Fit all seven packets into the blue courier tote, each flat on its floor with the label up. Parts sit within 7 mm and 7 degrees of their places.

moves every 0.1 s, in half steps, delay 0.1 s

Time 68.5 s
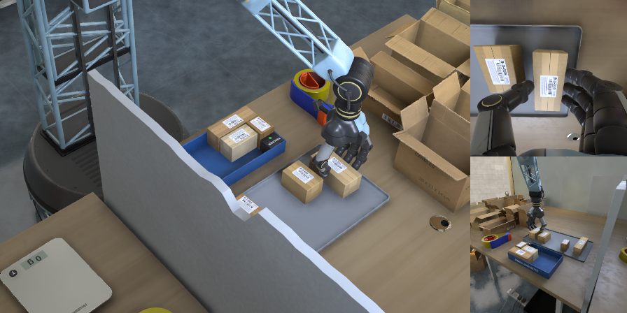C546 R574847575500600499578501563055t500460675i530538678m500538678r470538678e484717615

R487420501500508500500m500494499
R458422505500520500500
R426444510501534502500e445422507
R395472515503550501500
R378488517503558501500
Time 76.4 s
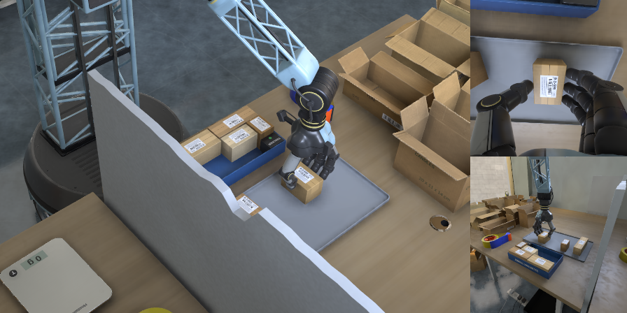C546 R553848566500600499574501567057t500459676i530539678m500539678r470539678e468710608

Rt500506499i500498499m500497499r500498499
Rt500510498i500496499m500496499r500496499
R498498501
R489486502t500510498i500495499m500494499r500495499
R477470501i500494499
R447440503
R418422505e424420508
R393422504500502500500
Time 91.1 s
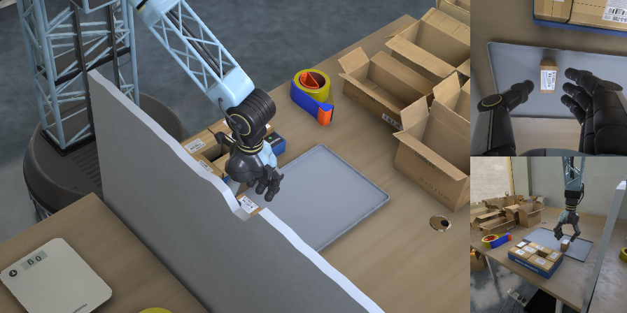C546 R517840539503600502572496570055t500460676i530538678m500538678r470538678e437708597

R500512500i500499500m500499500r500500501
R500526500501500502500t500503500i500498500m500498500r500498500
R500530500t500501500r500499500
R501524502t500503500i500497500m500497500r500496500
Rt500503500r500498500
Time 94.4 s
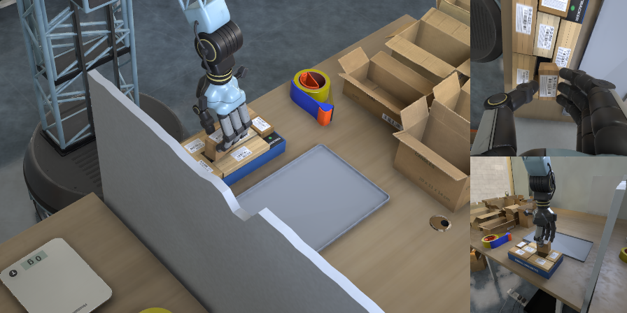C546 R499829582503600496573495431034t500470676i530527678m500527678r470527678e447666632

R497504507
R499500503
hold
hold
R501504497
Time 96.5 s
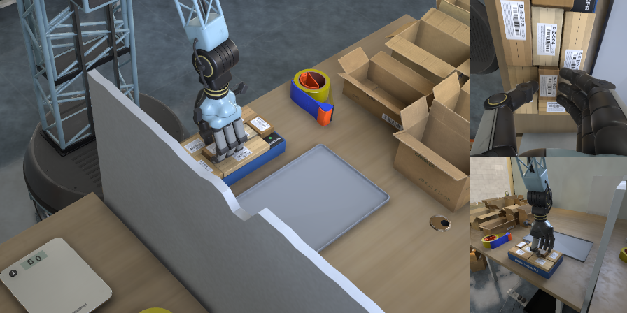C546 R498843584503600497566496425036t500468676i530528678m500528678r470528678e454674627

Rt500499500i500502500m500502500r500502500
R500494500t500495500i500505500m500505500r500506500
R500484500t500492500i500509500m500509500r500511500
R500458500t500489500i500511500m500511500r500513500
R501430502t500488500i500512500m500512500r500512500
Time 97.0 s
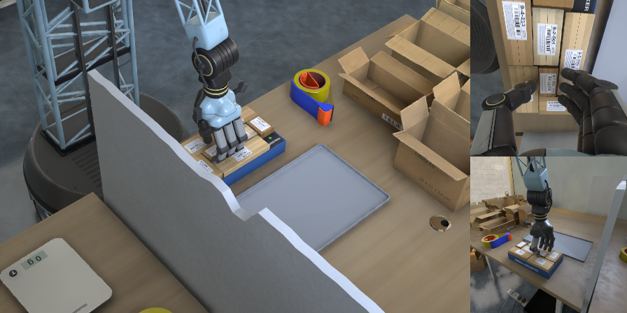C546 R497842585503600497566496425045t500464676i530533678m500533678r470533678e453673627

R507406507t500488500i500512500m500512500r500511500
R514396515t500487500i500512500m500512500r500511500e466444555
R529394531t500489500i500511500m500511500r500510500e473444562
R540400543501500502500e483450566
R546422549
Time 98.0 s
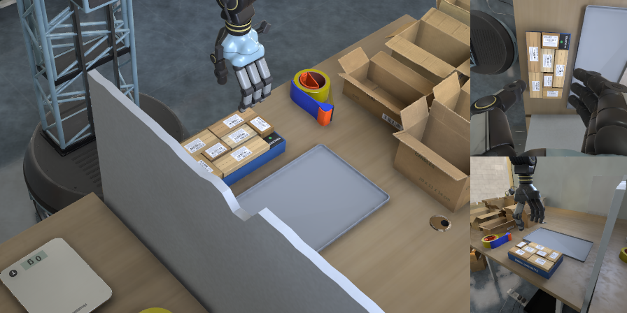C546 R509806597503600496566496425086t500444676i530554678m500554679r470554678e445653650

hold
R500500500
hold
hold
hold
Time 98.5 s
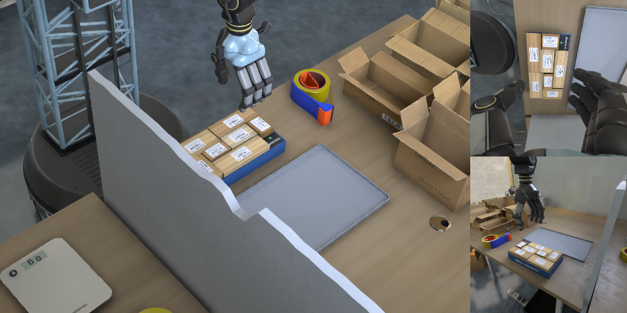C546 R510806597503600497566496425087t500444676i530554678m500554679r470554678e445653650

hold
hold
hold
hold
hold
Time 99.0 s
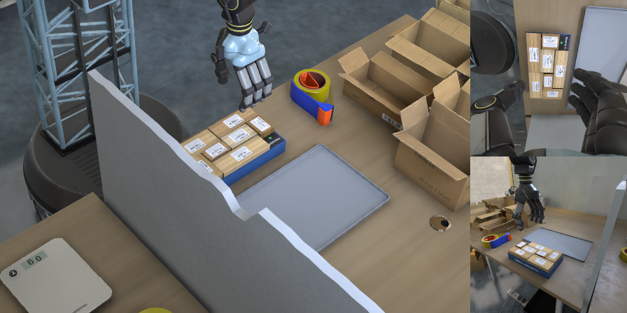C546 R510806597503600497566496425087t500444676i530554678m500554679r470554678e445653650

hold
hold
hold
hold
hold
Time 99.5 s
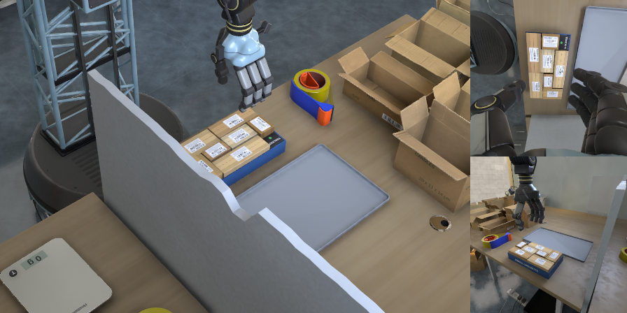C546 R510806597503600497566496425087t500444676i530554678m500554679r470554678e445653650

done
